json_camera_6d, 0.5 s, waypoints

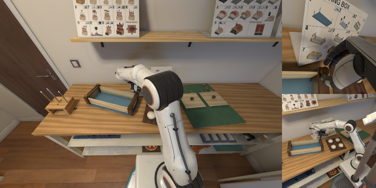R -40 -28 890, 1 72 69, 70 -50 51, 29, tips 21 41 177, 33 92 178, 9 92 178, -14 57 90, -30 55 83. Base. Head 0 44. Camera 1615, 0 -72 -70
{"arm": {"position": [-0.040, -0.028, 0.890], "rotation": [-0.712, -0.479, 0.513, 0.702, -0.495, 0.512], "gripper": 0.029, "thumb": [0.021, 0.041, 0.177], "index": [0.033, 0.092, 0.178], "middle": [0.009, 0.092, 0.178], "ring": [-0.014, 0.057, 0.090], "little": [-0.030, 0.055, 0.083]}, "base": [0.000, 0.000, 0.000], "head": [0.001, 0.767]}

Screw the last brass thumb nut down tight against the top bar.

{"arm": {"position": [-0.039, -0.024, 0.892], "rotation": [-0.999, -0.036, 0.037, 0.052, -0.690, 0.722], "gripper": 0.029, "thumb": [0.021, 0.043, 0.177], "index": [0.033, 0.091, 0.178], "middle": [0.009, 0.091, 0.178], "ring": [-0.014, 0.057, 0.094], "little": [-0.030, 0.055, 0.083]}, "base": [0.000, 0.000, 0.000], "head": [0.002, 0.767]}
